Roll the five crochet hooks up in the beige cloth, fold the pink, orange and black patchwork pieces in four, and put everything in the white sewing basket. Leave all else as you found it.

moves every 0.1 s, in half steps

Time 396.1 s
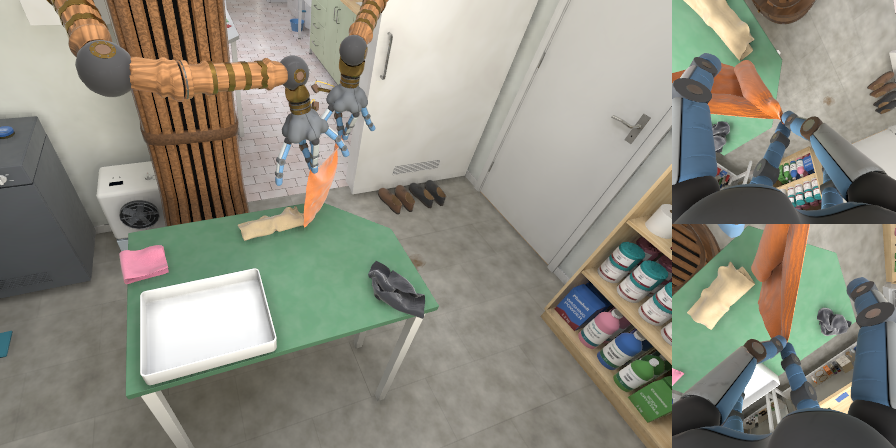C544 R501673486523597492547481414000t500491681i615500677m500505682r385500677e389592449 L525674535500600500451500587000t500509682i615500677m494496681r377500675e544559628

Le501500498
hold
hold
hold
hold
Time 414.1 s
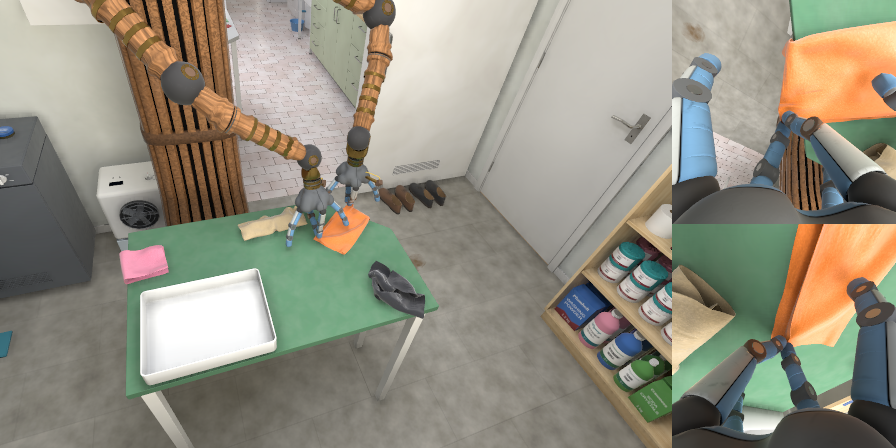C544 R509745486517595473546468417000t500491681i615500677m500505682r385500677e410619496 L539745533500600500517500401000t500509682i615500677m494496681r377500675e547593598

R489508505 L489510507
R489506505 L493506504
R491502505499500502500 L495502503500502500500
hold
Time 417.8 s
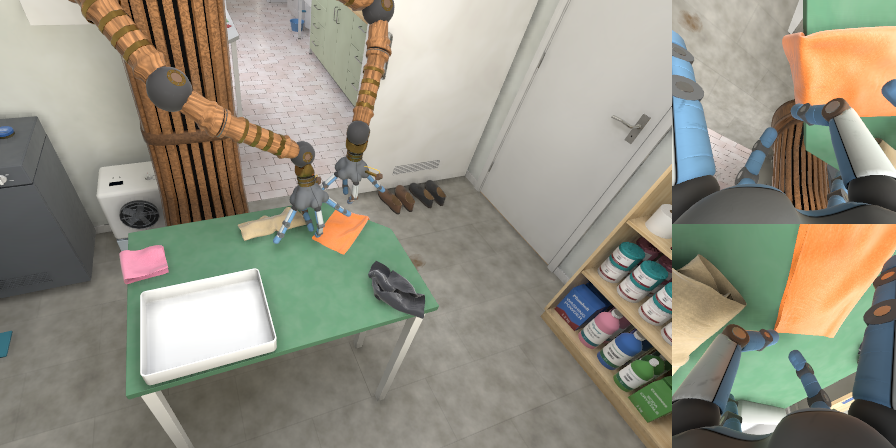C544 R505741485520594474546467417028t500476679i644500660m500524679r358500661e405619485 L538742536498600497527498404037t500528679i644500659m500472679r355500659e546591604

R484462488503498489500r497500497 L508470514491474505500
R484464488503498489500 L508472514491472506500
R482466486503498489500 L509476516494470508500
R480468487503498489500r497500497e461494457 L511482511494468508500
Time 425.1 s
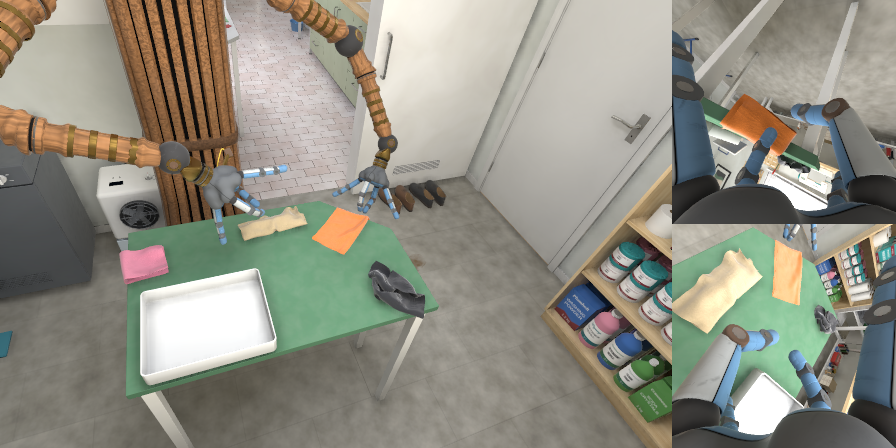C544 R461698463569570517541481411028t500476679i644500660m500524679r354500658e318608431 L556760539471572437547568557036t500528679i644500659m500472679r355500659e527629626

R496498501e502512491 L499530502e503536497
Re502510491 L498528501e501532498
Re504508493 L498524501e501530496
R498500501e505504495 L498518501e501524496
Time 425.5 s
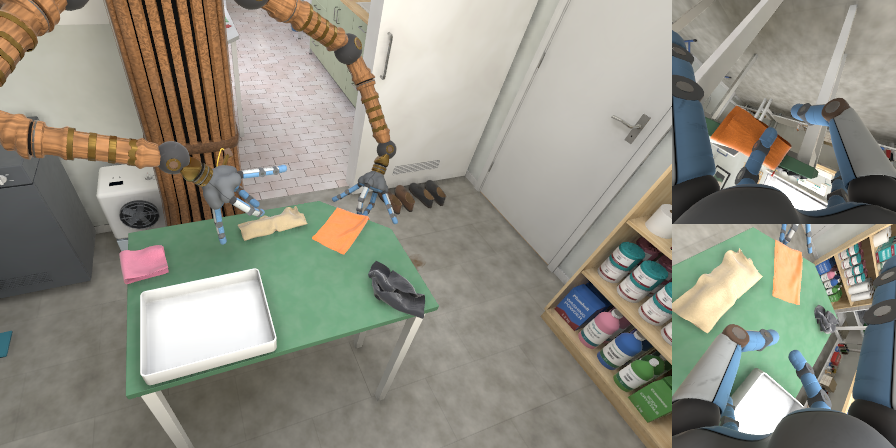C544 R460698463569570517541481411028t500476679i644500660m500524679r354500658e316611429 L556768539471572437547568557036t500528679i644500659m500472679r355500659e527636627

Re505504497 L498512501e501516496
L496506501e503508495
hold
hold
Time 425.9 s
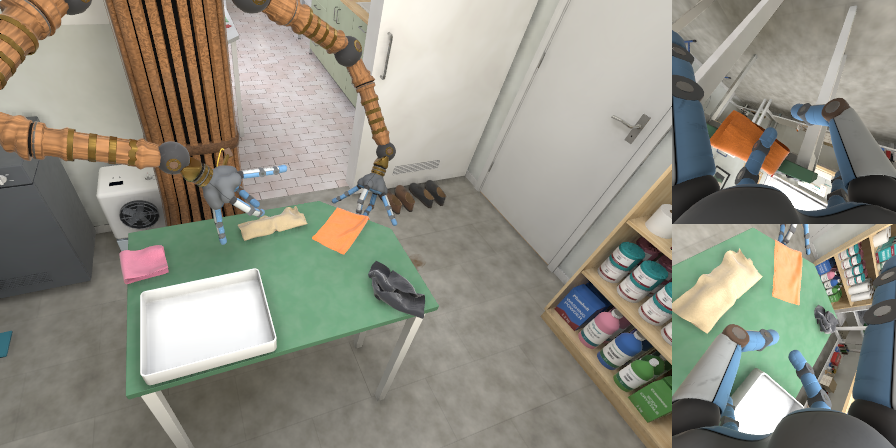C544 R461698463569570517541481411028t500476679i644500660m500524679r354500658e316612429 L556770539471572437547568557036t500528679i644500659m500472679r355500659e527637627

hold
L498498501497500503500t500505500m500496500
L498494499493498506500t500511500m500490500
L493490496490498509500t500515500m500485500e494514491
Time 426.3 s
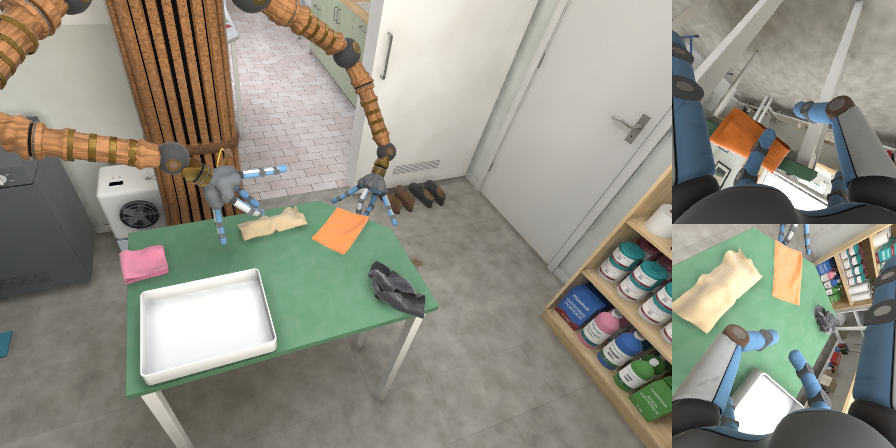C544 R461698463569570517541481411028t500476679i644500660m500524679r354500658e316612429 L555769538469569435544571555049t500535679i644500659m500466679r355500659e526639627

L491488496489498511500t500517500m500482500e495516489
L491486496485498512500t500514500m500484500e492524486
L490486494483496515500
L492486494483496515500
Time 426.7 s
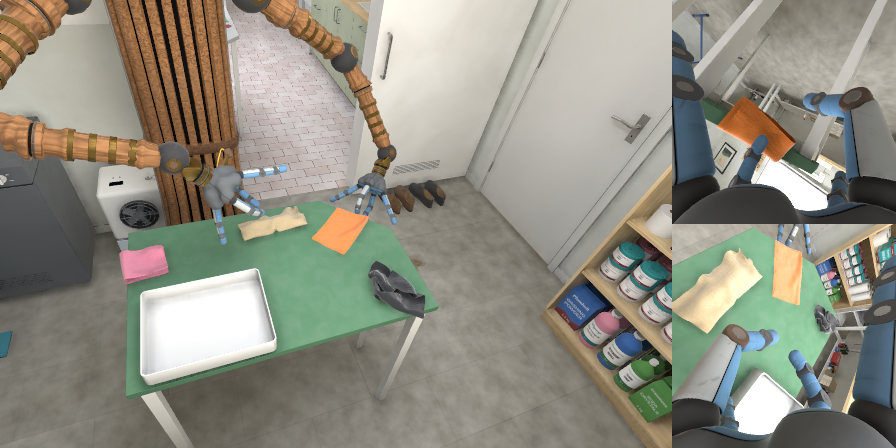C544 R461698463569570517541481411028t500476679i644500660m500524679r354500658e316612429 L554767537465560428537580548081t500550679i644500659m500450679r355500659e524643625

L490486494483498515500
L490486494483498515500
L490486492484498517500e480540472
L490486492484498517500e475542469
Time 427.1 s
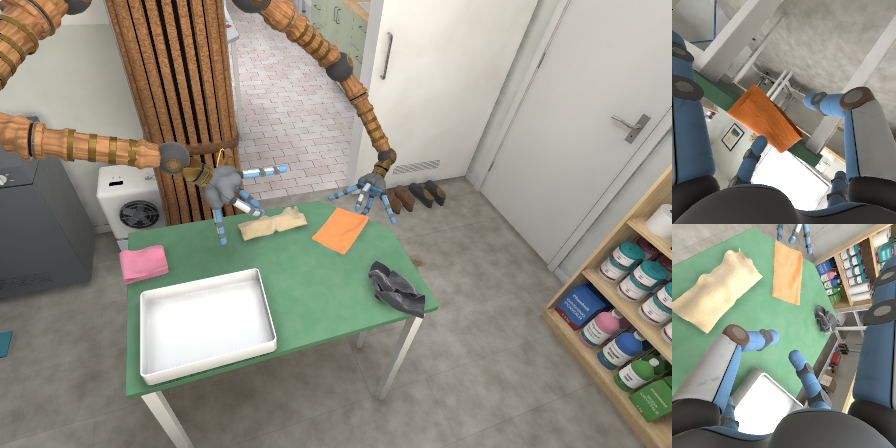C544 R461698463569570517541481411028t500476679i644500660m500524679r354500658e316612429 L552763535459544420524590537084t500551679i644500659m500448679r355500659e520651621

L488486493483498515500e475544467
L490486492485498514500e476542465
L489490490485498512500e479536460
L488494485488498509500e485532460
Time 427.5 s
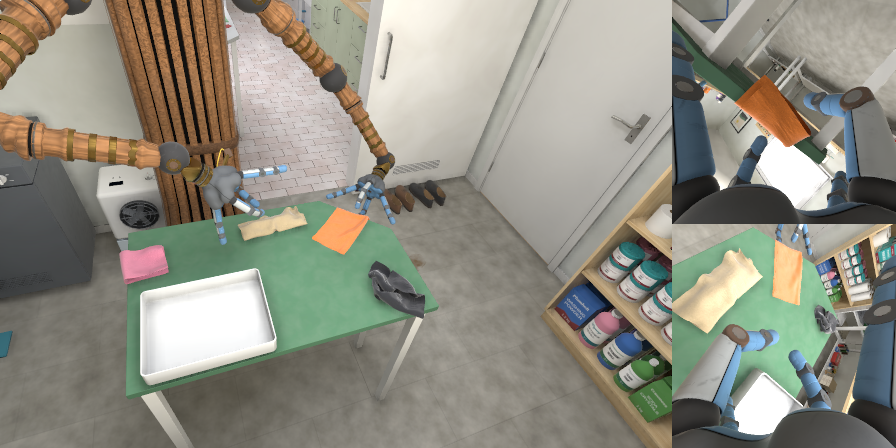C544 R461698463569570517541481411028t500476679i644500660m500524679r354500658e316612429 L550760533457531415515595527084t500551679i644500659m500448679r355500659e515659615

L487496481489498507500e490526461
L487496481491500505500e493522465
L488498480493500504500e493520465
L488498478493500504500e494520462
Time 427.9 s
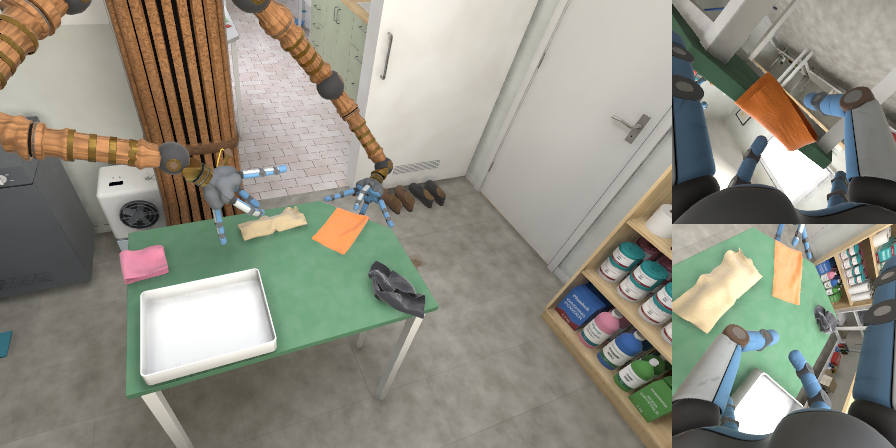C544 R461698463569570517541481411028t500476679i644500660m500524679r354500658e316612429 L548760529456525414511597522084t500551679i644500659m500448679r355500659e512664608

L488498478491500505500e495516460
L486498479491500505500e495518460
L486498479493500504500e496516462
L488498478492500502500e497512459
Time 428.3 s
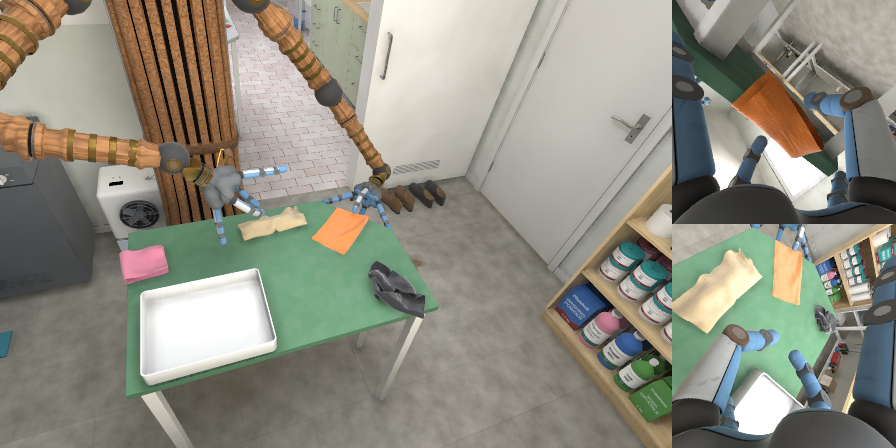C544 R461698463569570517541481411028t500476679i644500660m500524679r354500658e316612429 L546760524456518412508598516084t500551679i644500659m500448679r355500659e511668601

L489498482492500502500e497512459
L490498486e497510466
L494496491496500501500e498506476
L493496498498500501500r498500498e500502484
